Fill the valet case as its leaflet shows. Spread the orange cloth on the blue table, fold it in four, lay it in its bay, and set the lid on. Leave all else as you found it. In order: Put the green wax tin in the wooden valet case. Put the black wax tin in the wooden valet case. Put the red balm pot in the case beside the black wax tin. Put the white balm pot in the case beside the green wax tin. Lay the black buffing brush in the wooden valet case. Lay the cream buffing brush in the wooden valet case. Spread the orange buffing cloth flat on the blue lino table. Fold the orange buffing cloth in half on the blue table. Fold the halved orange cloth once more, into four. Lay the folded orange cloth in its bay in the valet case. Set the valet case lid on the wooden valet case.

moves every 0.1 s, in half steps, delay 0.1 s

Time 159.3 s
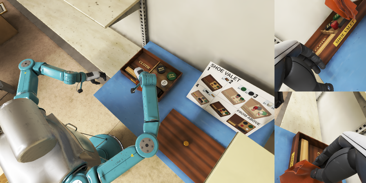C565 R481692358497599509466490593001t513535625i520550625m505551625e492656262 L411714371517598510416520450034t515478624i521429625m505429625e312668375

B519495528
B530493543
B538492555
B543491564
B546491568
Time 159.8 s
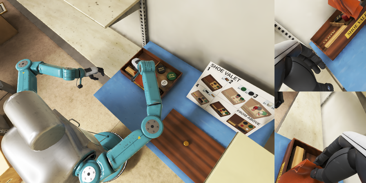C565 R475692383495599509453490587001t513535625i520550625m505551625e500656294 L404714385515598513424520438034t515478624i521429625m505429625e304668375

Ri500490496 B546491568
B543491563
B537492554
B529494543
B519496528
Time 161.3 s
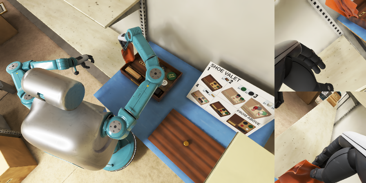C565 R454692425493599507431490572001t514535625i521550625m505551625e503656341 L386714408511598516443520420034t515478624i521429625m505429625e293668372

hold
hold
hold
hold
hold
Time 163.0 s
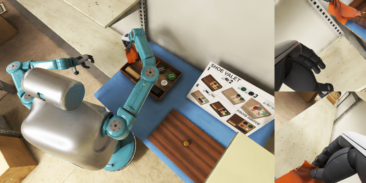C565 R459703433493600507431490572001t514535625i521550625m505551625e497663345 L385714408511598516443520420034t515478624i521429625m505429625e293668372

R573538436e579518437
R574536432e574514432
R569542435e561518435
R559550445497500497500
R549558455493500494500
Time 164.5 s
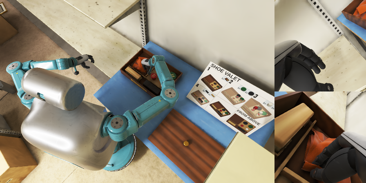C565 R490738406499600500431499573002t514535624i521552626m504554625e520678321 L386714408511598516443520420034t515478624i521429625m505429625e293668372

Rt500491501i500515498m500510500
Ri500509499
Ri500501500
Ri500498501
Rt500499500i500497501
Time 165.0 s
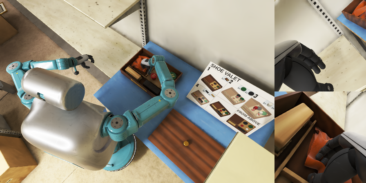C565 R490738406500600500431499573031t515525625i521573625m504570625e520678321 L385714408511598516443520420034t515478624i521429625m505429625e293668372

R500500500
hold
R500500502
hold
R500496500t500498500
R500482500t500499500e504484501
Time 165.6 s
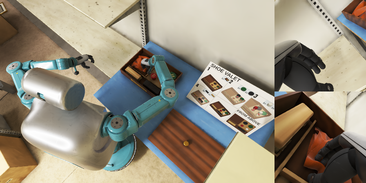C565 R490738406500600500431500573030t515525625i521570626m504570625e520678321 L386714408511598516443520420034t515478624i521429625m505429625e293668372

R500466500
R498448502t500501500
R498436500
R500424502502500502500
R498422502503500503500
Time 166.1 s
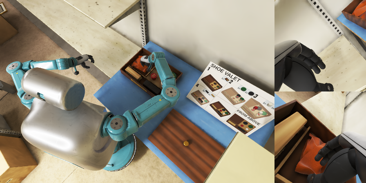C565 R489728406500600501431499573030t515524625i521570626m504570625e521673321 L386714408511598516443520420034t515478624i521429625m505429625e293668372

R498436502503500503500
R500458500503500503500
R500480500
hold
hold
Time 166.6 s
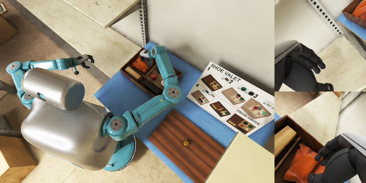C565 R489714406497600503432496573030t515524625i521570626m504570625e523668319 L386714408511598516443520420034t515478624i521429625m505429625e293668372

hold
hold
R499506516498506500500t500505500i500494500m500495500
R499514535497512497500e481494531
R498524559493520494500t500505500i500494500m500495500e462496551
R498530575491526494500t500505500i500496500m500495500e447498566
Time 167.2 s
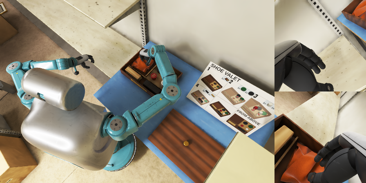C565 R489715410498600502435497576023t515528625i521565626m504566625e521667323 L386714408511598516443520420034t515478624i521429625m505429625e293668372

R497534581491530494500t500504499i500497499m500499500e433502572
R496538577493528494500t500501500i500499500m500498500e428506568
R492542556497520495500t500501500
R493546533
R495546515
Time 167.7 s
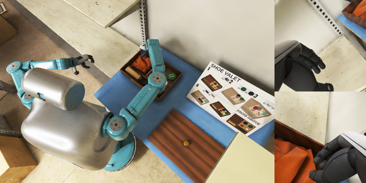C565 R488726428502600494454506588015t515532624i521562626m504562625e503670341 L385714408511598516443520420034t515478624i521429625m505429625e293669372

R496542507
R500536502
R498530500
R491518494
R483508486
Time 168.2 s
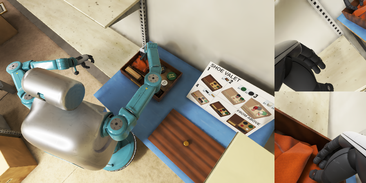C565 R487735430503600495454506589014t515533624i521562626m504562625e501675341 L386714408511598516443520420034t515478624i521429625m505429625e293668372

R479502481
R478500481
R478498481
R478500481
R478500481
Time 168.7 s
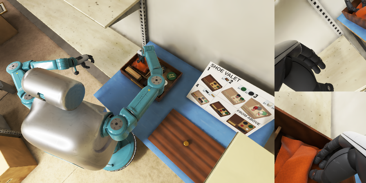C565 R482735426503600495454506589014t515533624i521562626m504562625e505674338 L386714408511598516443520420034t515478624i521429625m505429625e293668372

R478500481
R479500483e510488494
R481496486t500497500i500502500m500502500
R488482489t500492500i500507500m500508500
R498466491t500492500
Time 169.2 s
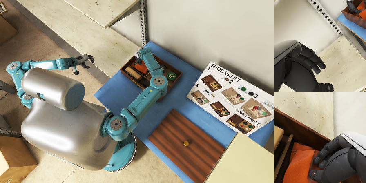C565 R476735421503600495454505589016t515531624i521563626m504563625e509671335 L385714408511598516443520420034t515478624i521429625m505429625e293668372

R504448491i500505500
R510438482500502500500
R523444458500508500500
R537456434502512502500
R546466418503514503500
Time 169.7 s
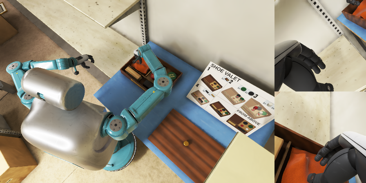C565 R479721414503600496457505590030t515525624i521569626m504570625e518665326 L385714408511598516443520420034t515478624i521429625m505429625e293668372

R547468414503514503500e561478409
R547470416503514503500e550480411
R543474423503512503500e542486411
R533480440502508502500
R521488460500506500500
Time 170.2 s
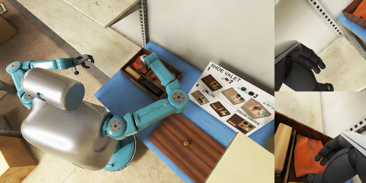C565 R490714395500600500468500595030t515524624i521569626m504570625e529661307 L386714408511598516443520420034t515478624i521429625m505429625e293668372

R510494482
R503498495
hold
hold
hold
Rt500495500i500505500m500505500
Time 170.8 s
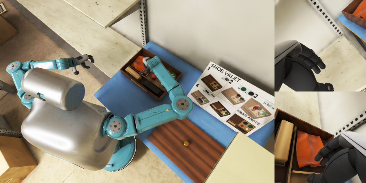C565 R493712389500600500470500595030t515524624i521569626m504570625e531660301 L386714408511598516443520420034t515478624i521429625m505429625e293668372

Rt500492500i500508500m500508500
hold
hold
hold
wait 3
B499501497
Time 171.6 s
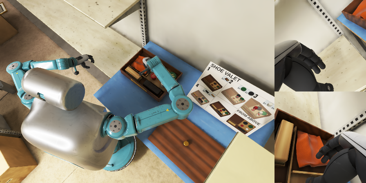C565 R493712389500600500470500595045t515517624i521577626m504577625e531660301 L386714408511598516443520420034t515478624i521429625m505429625e293668372

B497504488
B495507476
B492511464
B490515453
B489518443
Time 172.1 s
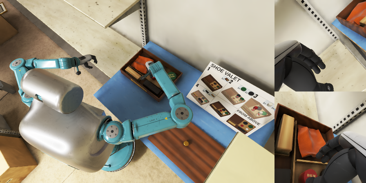C565 R498713379500600500478500598045t515517624i521577626m504578625e530660291 L393714407513598515436520425034t515478624i521429625m505429625e296668377

B487520435
B486522429
B486523426
B485524425
B485523426
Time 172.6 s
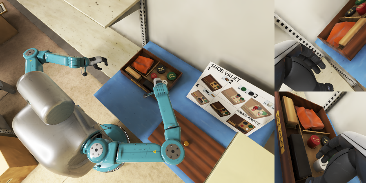C565 R508712346500600500504500600045t515517624i521577626m504578625e517660254 L413714400516598511419520444034t515478624i521429625m505429625e312668396

B486522429
B487521434
B489518441
B490515450
B492512460
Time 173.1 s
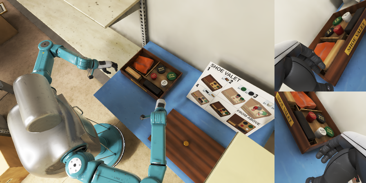C565 R509712313500600500529500596045t515517624i521577626m504578625e493660221 L431714389518598507408520466034t515478624i521429625m505429625e333668411

B494509472
B497505485
hold
hold
hold
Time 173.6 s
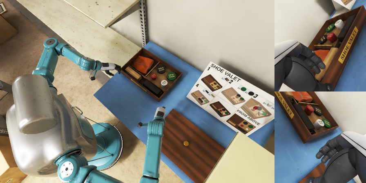C565 R508712304500600500536500593045t515517624i521577626m504578625e483660211 L436714385519598506406520473034t515478624i521429625m505429625e341668414

hold
R510504490500502500500
R523510478500506500500
R538516465500510500500
R551518454500514500500
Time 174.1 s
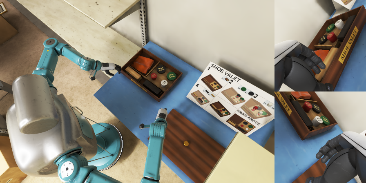C565 R511714301500600500538500592045t515517624i521577626m504578625e483661209 L436714385519598506406520473034t515478624i521429625m505429625e341668414

R561524444500518500500
R569528437500520500500
R571528436500520500500
R571526436500520500500
R571526436500520500500e491502486
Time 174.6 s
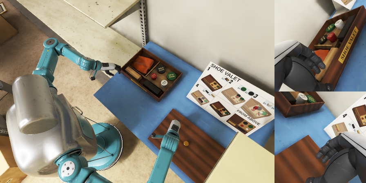C565 R530721284500600500555500584045t515517624i521577626m504578625e480664203 L436714385519598506406520473034t515478624i521429625m505429625e340668414

R569528435500518498500e494502490
R564524440500518498500
R556522449500516500500
R543516464500512500500
R528512475
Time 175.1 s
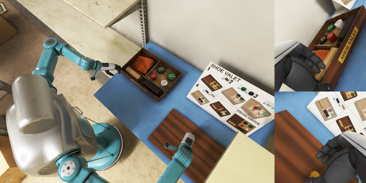C565 R545727270500600500566500575045t515517624i521577626m504578625e479665202 L436714385519598506406520473034t515478624i521429625m505429625e340668414

R513504486500504498500
hold
R500500500
hold
hold
R500510500
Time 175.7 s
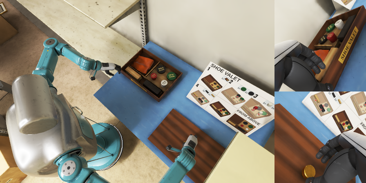C565 R547728268500600501568499574045t515517624i521577626m504578625e479666202 L436714385519598506406520473034t515478624i521429625m505429625e340668414

R500522500
R500530500
R500534500
R500532500
R500524500
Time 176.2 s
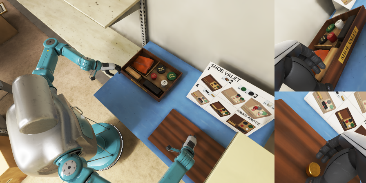C565 R547733268500600501568499574045t515517624i521577626m504578625e480668203 L436714385519598506406520473034t515478624i521429625m505429625e340668414

R500514502
hold
hold
Rt500504500i500496500m500497500
Rt500506500i500494500m500495500
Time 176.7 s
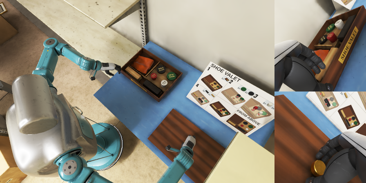C565 R547737268500600501568499574045t515517624i521577626m504577625e480669204 L436714385519598506406520473034t515478624i521429625m505429625e340668414

Ri500494500m500495500
Rt500504500i500494500m500495500
Rt500504500i500494500m500495500
Rt500504500i500494500m500495500
Rt500504500i500493500m500495500
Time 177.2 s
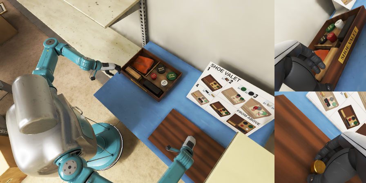C565 R547737268500600501568499574029t515524624i521567626m504569625e480669204 L436714385519598506406520473034t515478624i521429625m505429625e340668414

Rt500499500i500493500m500495500
Ri500493500m500495500
Ri500499499m500495500
Rm500495500
Rm500495500
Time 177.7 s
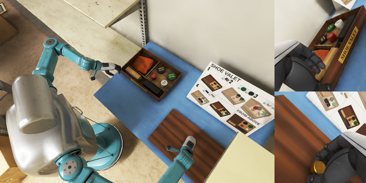C565 R547737268500600501568499574023t515523625i521562626m504561626e480669204 L436714385519598506406520473034t515478624i521429625m505429625e340668414

Rm500497500
Rt500508499i500495499m500499499
Rt501513497i499491498m500497498
Rt501517496i499489497m500495497
Rt501513497i499491497m501496498
R500496500500500500500t501509498i500493498m501498499
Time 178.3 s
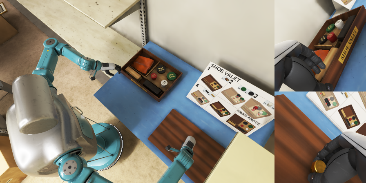C565 R547737268500600500568500574016t515528624i521560625m504558624e480669204 L436714385519598506406520473034t515478624i521429625m505429625e340668414

hold
Rm500498499
hold
Rt501509498i499491498m500496499
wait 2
R500494500
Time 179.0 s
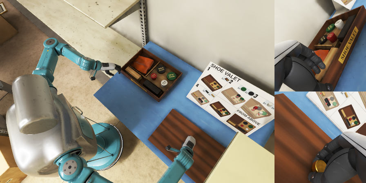C565 R547737268500600500568500574016t515527624i521559626m504558625e480669204 L436714385519598506406520473034t515478624i521429625m505429625e340668414

hold
hold
hold
R500478500
R498458502
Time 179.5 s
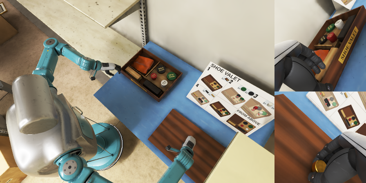C565 R547737268500600500568500574016t515527624i521559626m504558625e480669204 L436714385519598506406520473034t515478624i521429625m505429625e340668414

R486438509
R469430520t501512497i499491496e495470485
R448438532t502514497i499490496
R432454541t502515496i499489496m500496498
R423466545
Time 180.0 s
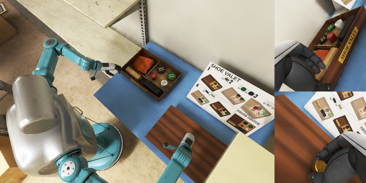C565 R541723272500600500568499574016t515527624i521559625m504558625e478664200 L436714385519598506406520473034t515478624i521429625m505429625e341669414

R422468547
R422474549
R420478548
R420482548
R420486548e511492517
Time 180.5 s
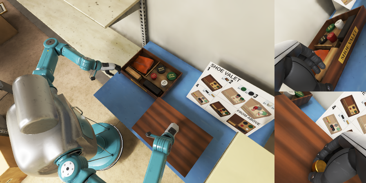C565 R521716284501600500568499574015t515528624i521559625m504557625e477662198 L436714385519598506406520473034t515478624i521429625m505429625e341669414

R420488548e514490528
R420490548
R420492548
R425496545
R441496536
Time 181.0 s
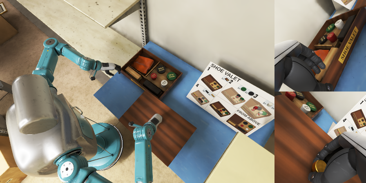C565 R500713297501600500568499574015t515528624i521559625m504557625e481661205 L436714385519598506406520473034t515478624i521429625m505429625e341668414

R458496524
R477498511
hold
hold
hold
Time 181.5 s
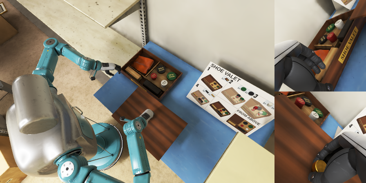C565 R490713302500600500568500574015t515528624i521559625m504557625e484661211 L436714385519598506406520473034t515478624i521429625m505429625e341668414

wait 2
R500498500
R500500500
hold
Rt502515496i499489496m500497499
R500496500
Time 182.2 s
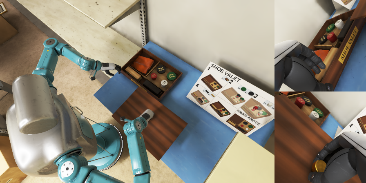C565 R490714302500600500568500574015t515528624i521559625m504557625e484662211 L436714385519598506406520473034t515478624i521429625m505429625e340668414

hold
B500500505
B501500519
B502500537
B503501551
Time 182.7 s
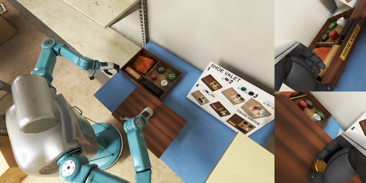C565 R489714310500600501563500577015t515528624i521559625m504557625e487662218 L430714389519598507407520468034t515478624i521429625m505429625e333668413

B503501558
B503500557
B502500548
B501500532
B501500514
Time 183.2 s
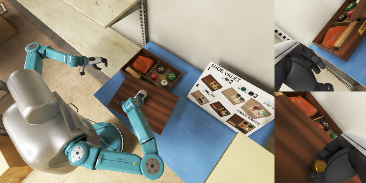C565 R481714333500600500548500587015t515528624i521559625m504557625e496662241 L409714401517598510415520452034t515478624i521429625m505429625e311668408

hold
hold
hold
hold
hold
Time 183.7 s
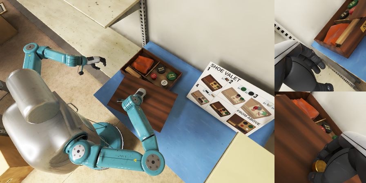C565 R481714335500600500547500588015t515528624i521559625m504557625e497662245 L408714402517598510415520451034t515478624i521429625m505429625e308668407

hold
R503498515500502500500
R509498535500504500500
R516498559500506500500
R519500574500508500500
R521500582500510500500
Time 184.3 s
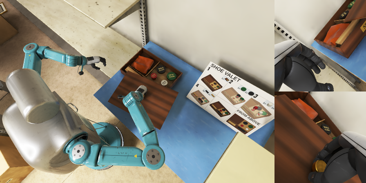C565 R483714342500600500550500587015t515528624i521559625m504557625e497662251 L408714402517598510415520451034t515478624i521429625m505429625e308668407

R522500587500510498500
R522498587500510498500e489496581
R522498587500510498500e485496581
R522498587502510500500e479498579
R522500587502510500500i500488495m500498499e475502578
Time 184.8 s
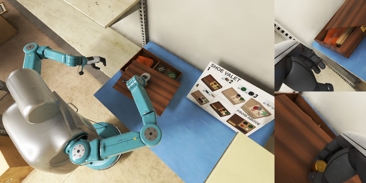C565 R489714364500600500557500582015t515528624i521559625m504557625e495662273 L408714402517598510415520451034t515478624i521429625m505429625e308668407

R522498587502510498500e469502579
R523500585500510498500e462504582
R521498584500510498500e456502581
R520498578502510498500e453502578
R517498563e456502562
